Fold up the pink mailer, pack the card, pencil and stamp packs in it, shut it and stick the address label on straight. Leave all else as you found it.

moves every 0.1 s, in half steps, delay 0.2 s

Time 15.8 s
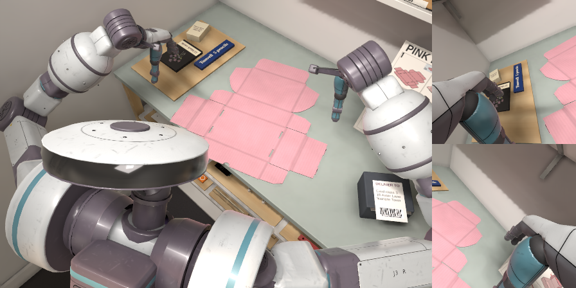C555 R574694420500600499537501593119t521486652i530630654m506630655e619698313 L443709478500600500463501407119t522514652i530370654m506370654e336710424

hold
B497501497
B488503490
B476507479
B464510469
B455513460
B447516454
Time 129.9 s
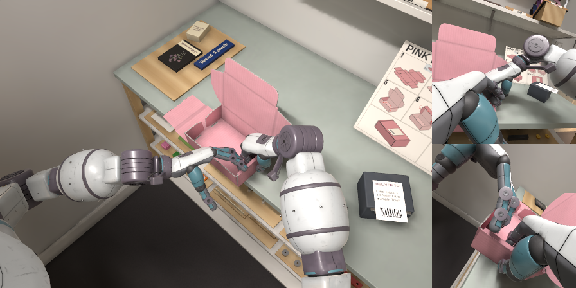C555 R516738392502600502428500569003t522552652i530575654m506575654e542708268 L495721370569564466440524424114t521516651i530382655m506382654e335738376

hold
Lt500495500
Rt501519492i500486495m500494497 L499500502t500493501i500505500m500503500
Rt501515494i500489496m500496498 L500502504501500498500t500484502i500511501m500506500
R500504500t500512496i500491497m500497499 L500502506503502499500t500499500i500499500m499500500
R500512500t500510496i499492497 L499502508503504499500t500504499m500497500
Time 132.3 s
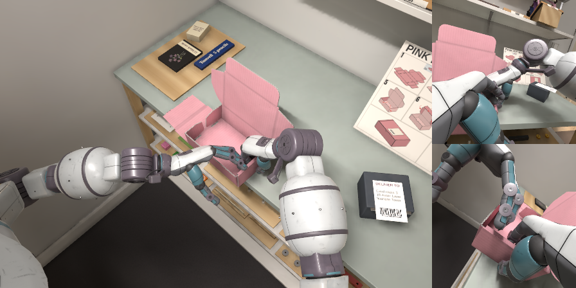C555 R515740393501600503428499569005t521548653i530574653m505574654e542710267 L494722372569564466438527426100t521502653i530382655m506382654e332736377

L503520503
L503526503
L501532503
L504538501m498502501
L506542500
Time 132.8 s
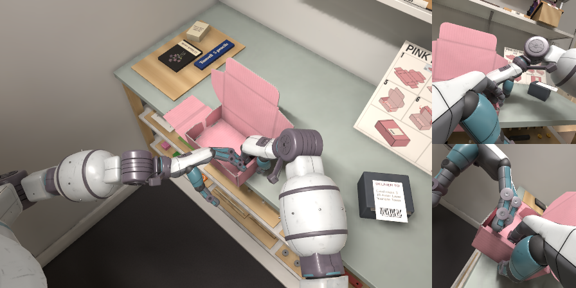C555 R515740393501600503428499569005t521548653i530574653m505574654e542710267 L494725372570564467439528426101t521502653i530382655m507379654e331737375

L507542498m497506502
L507538498495502507500m496509502
L509520499
Li497503500m500507501
Li496503500m501506501
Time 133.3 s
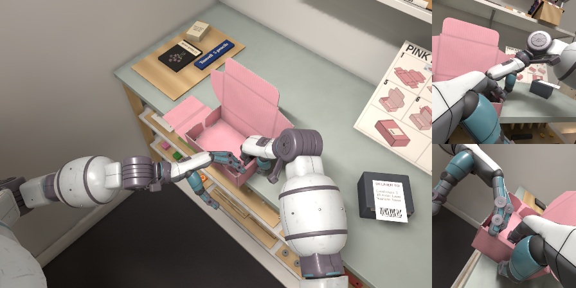C555 R515740393501600503428499569005t521548653i530574653m505574654e542710267 L493730372571563468440530426102t521502653i533380654m504380655e329739371

Li496503500m502506501
Li495504500
L507514498i495504501m503506500
R503530499 L503502503i494504501
R503532499 L502490507i494505501m504506500
R504534500 L502482505e502476529
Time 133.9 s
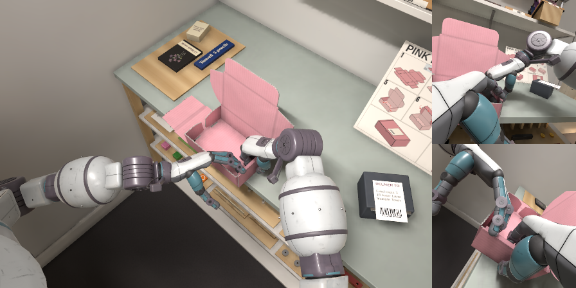C555 R515740393501600503428499569005t521548653i530573653m505574654e542710267 L493730373571563468440530426101t521502653i532380654m503381655e329740371

L501476503
L503470499m503500500
L505472498i502498500m502499500
L510486495i503497500m500496500
L515502493m498496500
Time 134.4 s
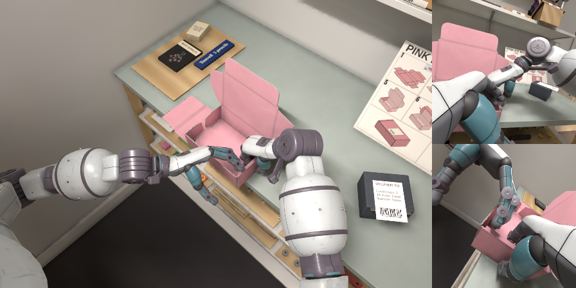C555 R515740393501600503428499569005t521548653i530574653m505574654e542710267 L493723372569564466439527426096t521502653i526385655m508386655e330736376

L513518494
L506526500
R503534499 L503530503
L503534503m498500500
L505540504
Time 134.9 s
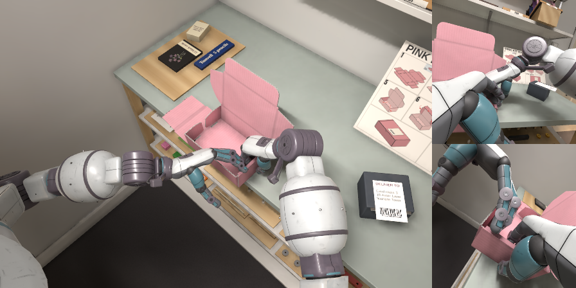C555 R515740393501600503428499569005t521548653i530574653m505574654e542710267 L495724371569564467439528426100t521502653i529382655m508381654e333737376

L504544506m495503501
L504538508m493505502
Lm491507502
Lm489508502
Lm489509502
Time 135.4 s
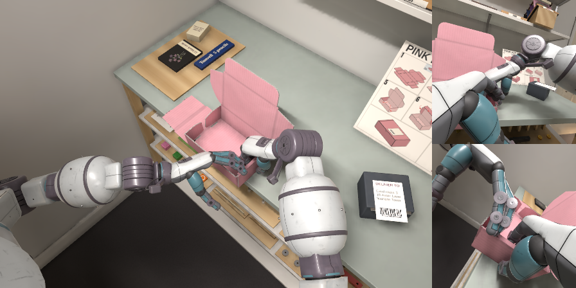C555 R515740393501600503428499569005t521548653i530574653m505574654e541710267 L494727370571563468439532428102t521502653i530382655m513377653e330739372

Lm488510502
Lm488511503
L505534508m487512503
L505542508m487513502
L507550509m487514502
L507558509m486515502
L507562509m486517502
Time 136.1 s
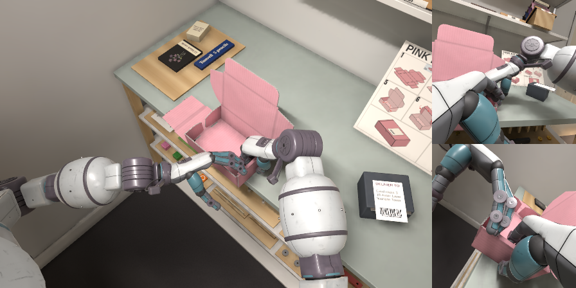C555 R515740393501600503428499569005t521548653i530574653m505574654e541710267 L494727370572562469439534428102t521502653i529382655m511377654e330740372

L509560510m485519502
L510558512m484521502
Lm484523501
Lm483524501
Lm483526501
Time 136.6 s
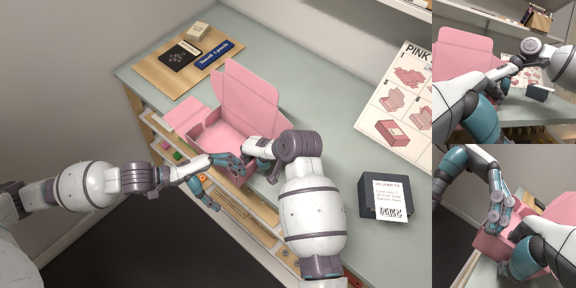C555 R515740392502600504428499569005t521548653i529574653m505574654e541710267 L494728370574561471440539430103t521502653i529382655m512375654e328741369

Lm483527501
L511556510m483528501
L511564510m482529500
L511570510m482530500
L511570510m482532500
Lm481534500
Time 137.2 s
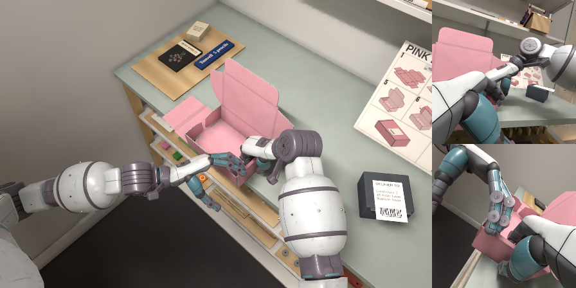C555 R515740392502600504428499569005t521548653i529574653m505574654e541710267 L494729370574560472441540430103t521502653i530382655m513375653e328741369

Lm480535500
Lm481536500
Lm481537500
Lm481539499
Rt502512496i500496499 Lm482540499
R504528501t503522492i500489497m501495498 Lm482541499
R504520501t505532486i500482494m501491496 Lm482541498
hold
Rt505531486i500481493
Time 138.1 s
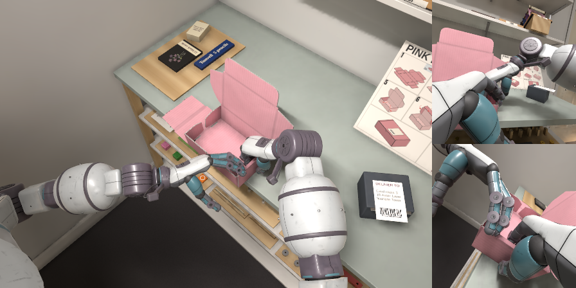C555 R515740392502600503428499569005t520549652i529574653m506574654e541710267 L494729371575560472442541430103t521502653i530383655m515375653e328742368

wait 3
Rt504524490i500486495m500493497
Rt501508497i500495498m500498499 Lm482541497
Rt500499500i500501500m500501500
hold
Rt500499500m500501500
Ri500502501m500501500
hold
Lm483541497
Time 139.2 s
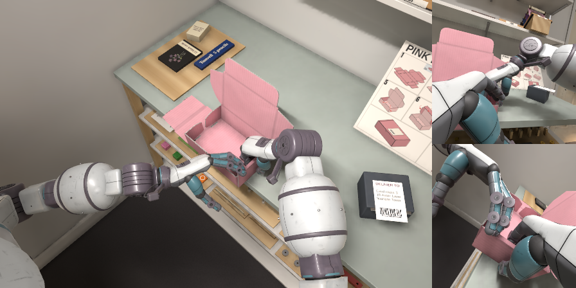C555 R515740392502600503428500569007t520548653i529575653m506576654e542710267 L494729371575560472442541430102t521502653i530383655m515376653e328742368

Ri501503501
R503520503
Ri501504501
Rt501500499
Rt501500500
Rt501499501i501507503 L510562508
Rt501501501i501506502m500496500 L510548508e517482530
Rt500502501 L512530509m483541496e523478536
Rt500504500m500501500 L510514508e525478537
Rt500500499i500504502m501500500 L506504507e524480534
R504526501t501503498i500502501m500499500 L502496507m490535495e521480531
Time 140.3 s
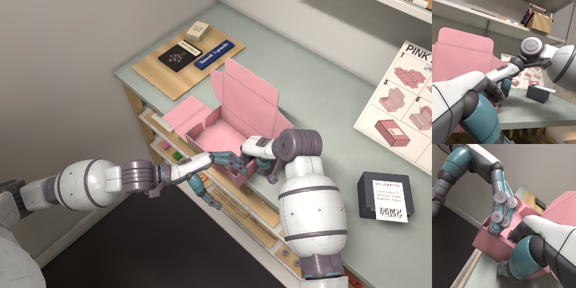C555 R515740392502600503428500569007t521548653i530576653m506575654e542710267 L495727371574561471440538429100t521502653i530382655m510382654e329741370

R503534503t501505498i500500501m500497500 L497492508e516482525
R504536501 L494500511
Lm498514496
L494514511m499507497
Lm500494502
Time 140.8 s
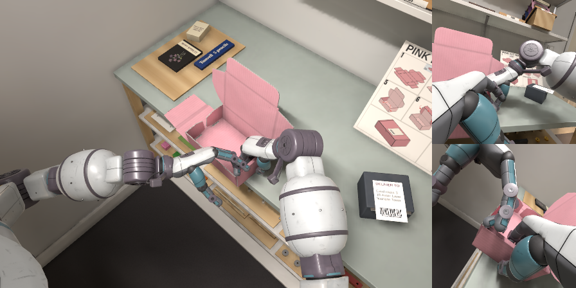C555 R515740392501600503428499569006t522549653i530575653m506574654e541710267 L496722371570563466438531428085t521502653i529382655m499410651e333737376

Lm501493500
Lm500487503
Lm499484503
Lm499482504
Lm499480503
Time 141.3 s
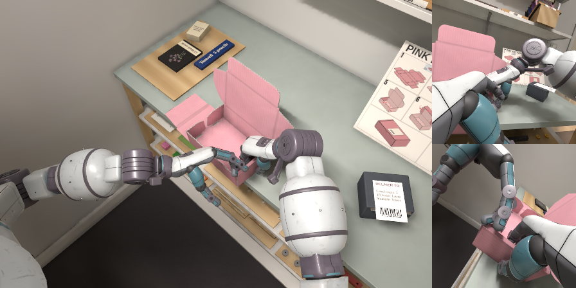C555 R515740392501600503428499569006t522548653i530575653m506574654e541710267 L495722371569564466438528427087t521502653i529382655m501408651e333736377

Lm500477503
Lm500474503
Lm498474502
Lm499474501
Lm499473501
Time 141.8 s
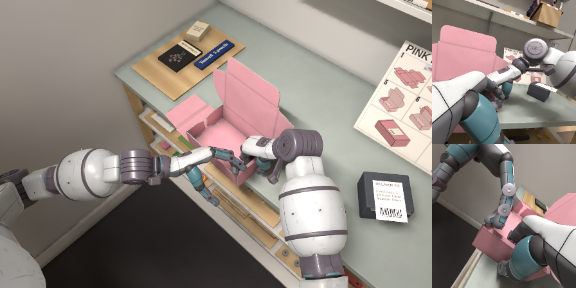C555 R515740392501600503428499569006t522548653i530574653m506574654e541710267 L494722371569564467439527426091t521502653i529382655m503399653e332736376

Lm503479500
Lm504501500
L501502503m503508500
hold
L503508503m500505500
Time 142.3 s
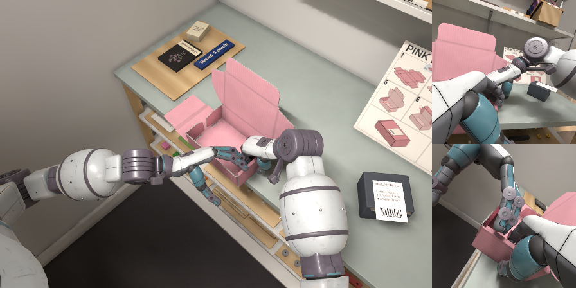C555 R515740393501600503428499569006t521548653i530574653m506574654e542710267 L495723372569564466438527426103t521503653i529382655m505375655e333737377

L501516503
L501522503m500501500
L501526503
L503524503m498503501
Lm497504501
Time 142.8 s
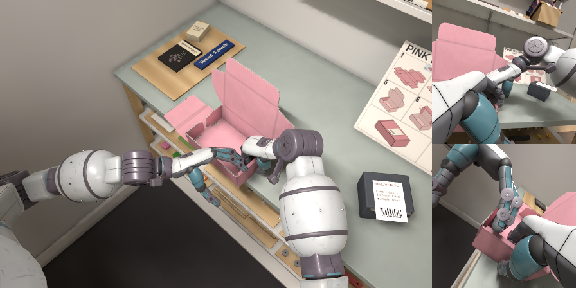C555 R515740392501600503428499569006t521548653i530574653m506574654e542710267 L495724372569564467439528426101t521503653i529382655m508379654e332737376

Lm496505501
Lm496506501
hold
Lm495507501
L505518504
L507526505m494508502
L506536507m494509502
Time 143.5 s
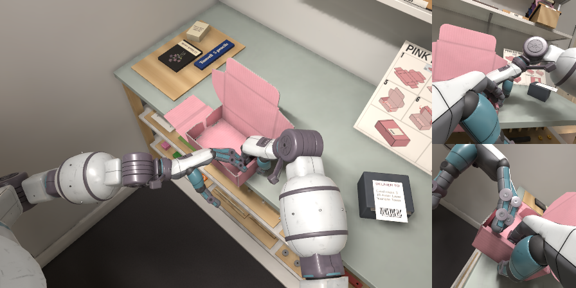C555 R515740392501600503428499569006t521548653i530574653m506574654e542710267 L494725372570563468439530427102t521503653i529382655m509379654e331738374

L504546506
L506554507m493510502
L508560507
L508564507m490512502
L511560506m488514502
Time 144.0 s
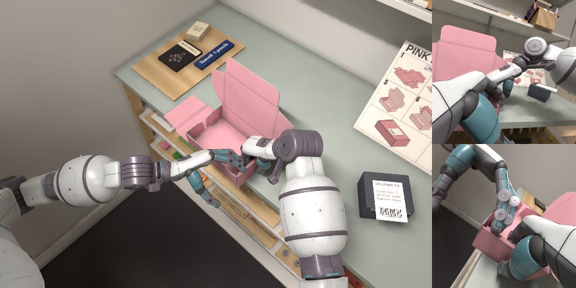C555 R515740392502600503428499569006t521548653i529575653m506574654e541710267 L494726372572562469440534427102t521503653i529382655m512378654e330739372

L512556507m486516503
Lm485519503
Lm484520503
Lm484522503
Lm483523503
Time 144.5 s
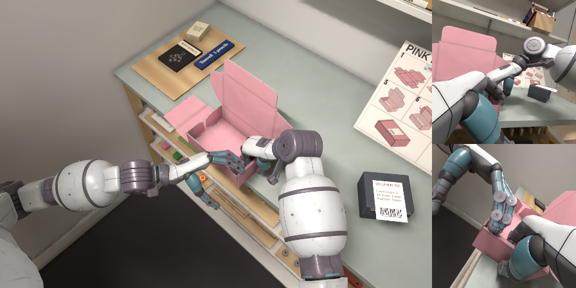C555 R515740392502600504428499569006t521548653i529575653m506574654e541710267 L493728372574561471441538429104t521503653i530382655m515374653e328741369

Rt501508497i501500500 L514550509m483525502
Rt502516494i500495498m500496498 L513528511m482526502
Rt504526489i500488496m500492496 L512502513m482528502
Rt504527489i500487496 L509482512m484527501e524464551
R504530501 L498470512t500498500m491512500
R501512503497504497500 L478462509494510515500t500495500i500503500m506495499
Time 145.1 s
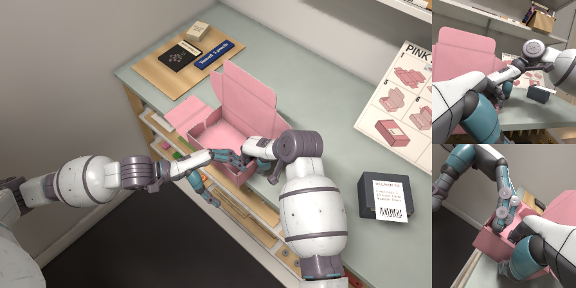C555 R515740392501600503428498569004t521550652i529575652m506574653e541710267 L494725372572562470440535428098t521503653i529382655m502385656e329739372

R499494502497510497500 L459466513508522514500t500492500i500507500m509488499
R500488500 L449476522514528514500t500490500i500510500m508496499
R503490492 L447480529517530513500t500489500i500510500m504504500
R507496488501498498500e509492488 L447484540519532511500t500489500i501510500m501509500
R507500486501496498500 L450490548517532511500t500489500i501510500m500511500
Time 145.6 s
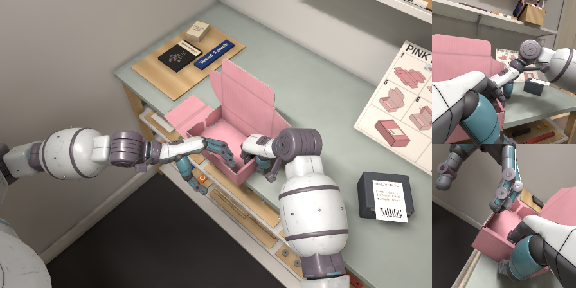C555 R515739392502600502431500572003t521551652i530574653m505575654e542709267 L485718376559572463426530440083t521493653i529390655m505389655e323718387

R506500489 L455492554517530511500t500490500i500511500m500511500
R502502494t503520492i500489497m501493498 L455492554518530509500t500491500i500511500m500511500
Rt501508497i500496499m500497499 L455490552518530509500t500491500i500511500m500511500
Rt500499500i500500499m499500500 L458490551517530511500t500491500i500511500m500511500
R498502499501498498500i500501500m500501500 L459490547519530511500t500491500i500506500m500511500
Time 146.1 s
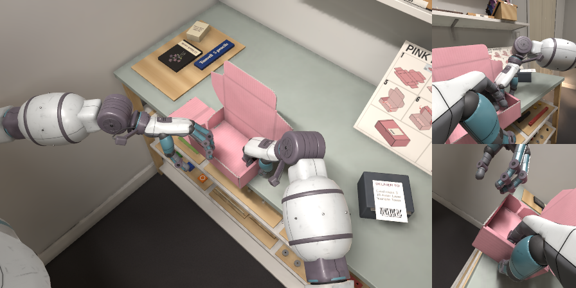C555 R517738390502600502430500571004t521551652i530575653m506575654e544709264 L471715388541583463410531469052t522478653i530407655m506405655e312690395

R496502499501498496500i500501500 L460492545520530509500t500491500i500507500m500506500
R492500497502500494500t500500499i500501500m500501499 L457494546519530507500t500497500m500506500
R492500499t500498499i500503500m500503499 L455496547519530505500t500496500
R494500500503500497500t500491500i500508501m500507500 L450508550516530497500t500496499i500505499m500503499
R494500500504500495500t500482500i500515501m500510501 L446520553511528487500t500499500i500501500
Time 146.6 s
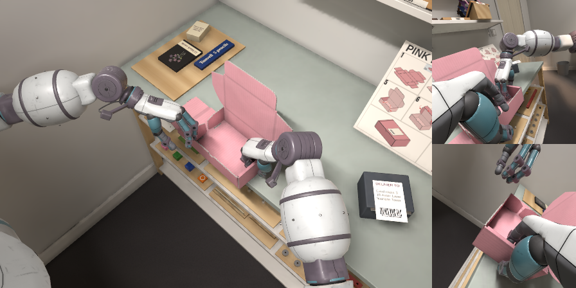C555 R516738389505600503429501571008t521548652i530577653m505576654e544709264 L459713401525592470404527500029t522467653i530418655m506418655e311685396

R492502497502500494500t500481501i500515501m500512501 L448532549506522479500t500499500
R492502499502500494500t500484501i500514501m500512501 L452538544500516470500m500499500
R494500500503500497500t500488500i500511500m500512500 L453542540497514467500e470512476
R494500500503500497500t500489500i500511500m500511500 L453544540495512466500
R494502498502500494500t501489500i500511500m500511500 L456542539495512466500
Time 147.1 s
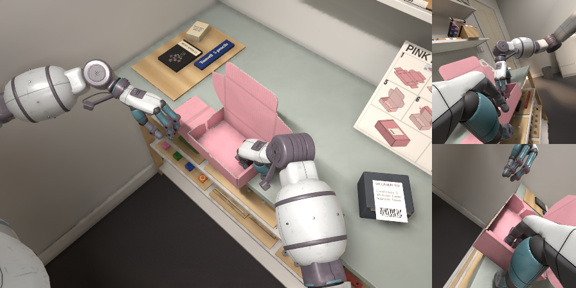C555 R514738389510599506429503571046t521527653i530596655m505592655e544709263 L446719413537588471413544522025t522465653i530420655m506419654e304684392

R494502500502500494500t501488500i500511500m500511500 L456544537495512468500e508598467
R494500500501500496500t500489500i500510500m500510500 L454546538495512468500e526632458
R492500499501498496500i500506500m500506500 L454548538495512468500e543642454
R494500500504498495500i500502500m500502500 L456546537495514468500e557624461
R494500498504500495500i500499500m500499500 L460546534497514469500e566604471
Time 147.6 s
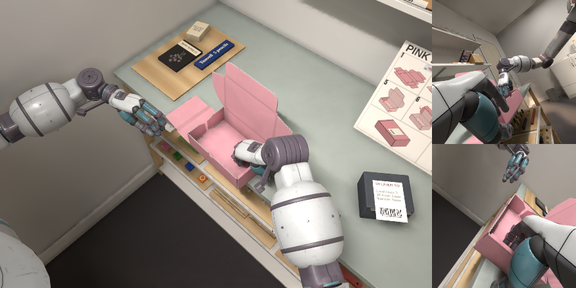C555 R513738389514599508429504571080t521510653i530613655m505609655e544709262 L434729424559571462434570528025t522465653i530420655m506419654e303704383

R494502498501500496500i500498500 L471536528496510475500e560574482
R494502500501500496500i500497500 L480526518497508486500e546546491
R492500499503500497500i500497500 L490514509498504495500e527522497
R492500497504500495500i500497500 L499506502500502500500e511508500
R494498498504500495500i500497500 Le501500503
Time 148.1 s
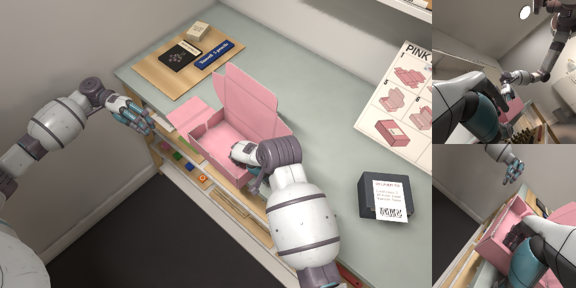C555 R511738389518598511429505571082t521508653i530611655m505609655e545709261 L426737431571554454455584531025t522465653i530420655m506419654e317728376

R494500498501500496500i500498500
R498508499
R499512502501500498500
R500516500
R501520498
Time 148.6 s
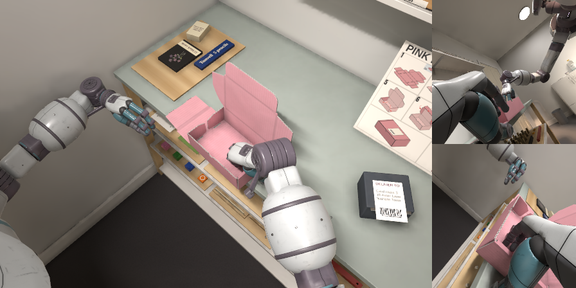C555 R510739389521597513430506571080t521508653i530608654m505609655e545710260 L426737431570555454455584531025t522465653i530420655m506419654e319729376

R502520501
R502520501i501502501
hold
Ri502503501
hold
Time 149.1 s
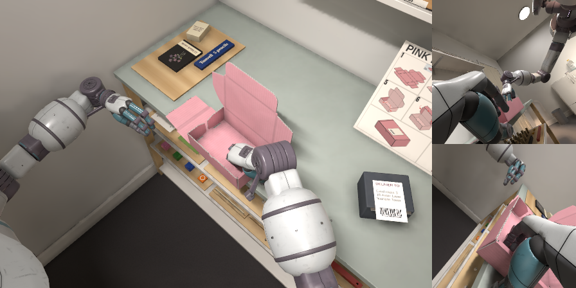C555 R509739389520597515429503571079t521508653i529607654m505609655e544711259 L426737431570555454455584531025t522465653i530420655m506419654e319729376

hold
R505504504
R507490509i503504500
R513490524
R518498532i500500499
R513514522i499498500
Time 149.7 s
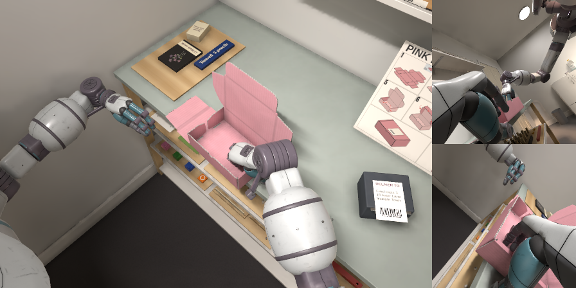C555 R510738389520597514429504571081t521508653i531609655m505609655e544711260 L426737431570555454455584531025t522465653i530420655m506419654e318729376

R507524509i498498500
R500522496
R493522489
R490522488
R486520486e503500492
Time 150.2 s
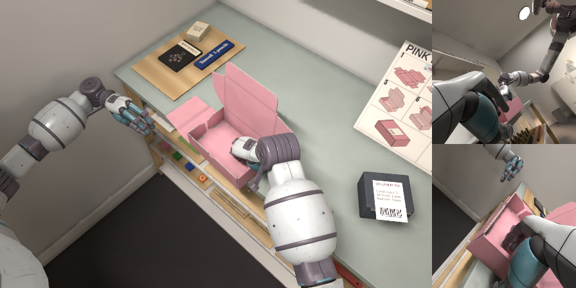C555 R512739394520597514429504570080t521508653i529609654m505609655e543710263 L426737431570555454455584531025t522465653i530420655m506419654e318729376

hold
hold
Ri504498501
hold
Ri505498501 L505498504
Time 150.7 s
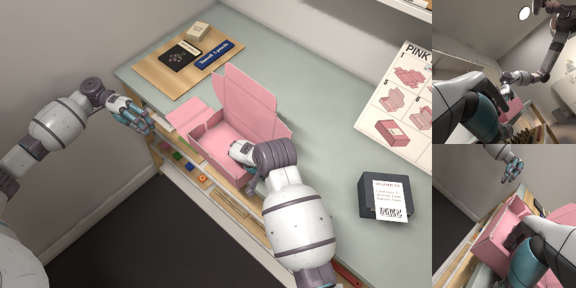C555 R510739392520597516430503571080t521508653i526609654m505609655e544711261 L426737431570555454455584531025t522465653i530420655m506419654e319729376

L531482520504502501500
R497520497 L560466539509506505500
Ri506498501 L576458549512506509500e575472562
Ri506498500 L579462551512506509500e579470559
Ri507498500 L579474551512506507500e588472556
L581486551512506507500e595472550
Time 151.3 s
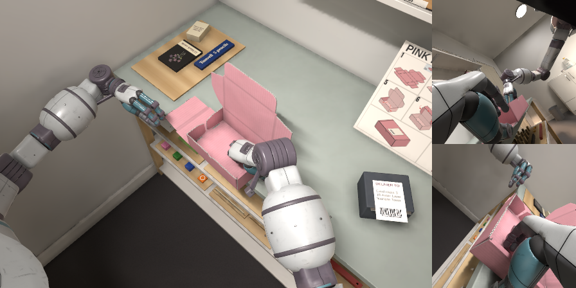C555 R510739392520597516430503572080t521508653i528608655m505609655e544711261 L437731438567559455454580537025t522465653i530420655m506419654e330726384

L583494554512504507500e600468545
L583500554512504507500e606464541
Ri504498501 L583502554512504507500e611456539
L583504552512504509500e613446535
L576510549511504506500
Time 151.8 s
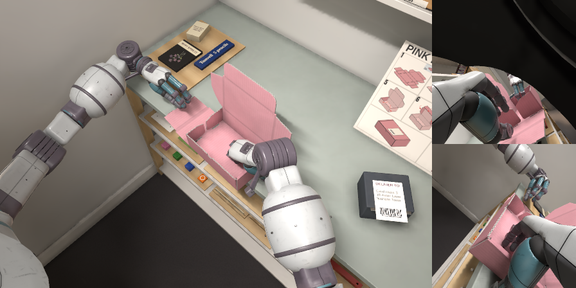C555 R510739392520597516430503572080t521508653i531608654m505609655e544711261 L458727452560567457452573548025t522465653i530420655m506419654e358718398

L563520544509502505500
Ri503498501 L543530535
L526534522
L511536510
L501534503
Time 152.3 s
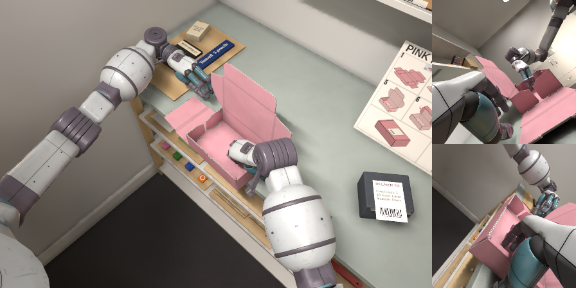C555 R510739392519597516430502571080t521508653i531609654m505609655e544711261 L476731463556572460451568554025t522465653i530419655m506419654e387702405

Ri502498501 L492524497
L488510491
L483506487
L484506486t501503501
L484506486t501504501
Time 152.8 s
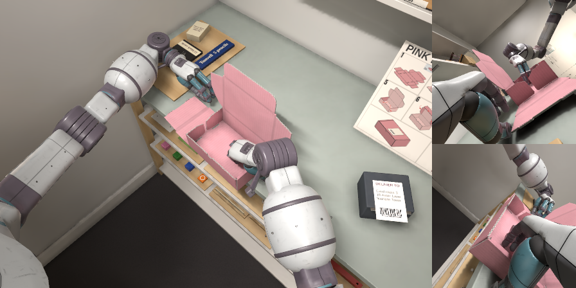C555 R510739392519597516430502571080t521508653i530608655m505609655e544711261 L476736464556573461450567555023t521462653i530419655m506419654e389703405

L485506488t502505501
L489498500
L496488511t504505501
R503522499 L496466511
Ri502499500 L487454501t502501500e468494505
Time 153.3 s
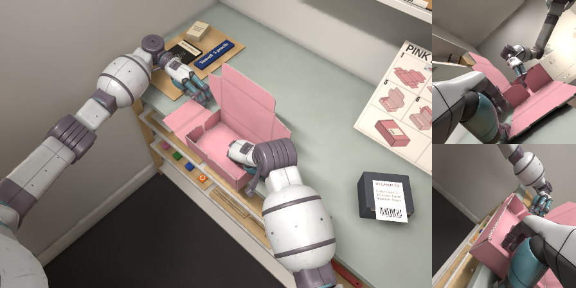C555 R510739392519597516430502571080t521508653i530608655m505609655e544711261 L472736461556573461450567555024t520464653i530420655m506419654e381709403

L458468482495498496500t499498500e426522494
Ri501498500 L430496464489494494500
L418510455488494493500
L418512455486494491500
L421512454486494491500
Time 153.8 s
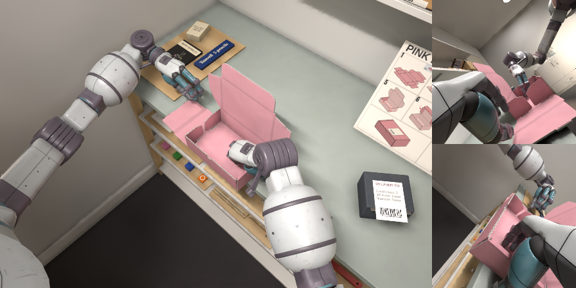C555 R510739392519597516429502571080t521508653i531609655m505609655e544711261 L463728457558571460450569552026t522466654i530419655m506419654e367712402

L419514453486494493500e395534455
L420518451486494493500e398526452
Ri501498500 L422524450486494491500e407526447
L427530450486494491500e414526443
L431534451488496493500e423524444
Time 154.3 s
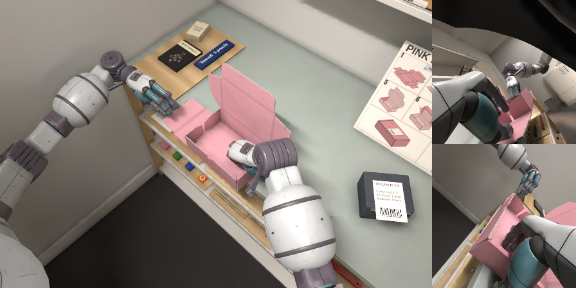C555 R510739392519597516429502571080t521508653i530608654m505609655e544711261 L441731444565563457452577541025t522465654i530419655m506419654e337723390

L446528461489498494500e442516455
Ri501498501 L467520475493498495500
L485512488
hold
L501502503497502501500
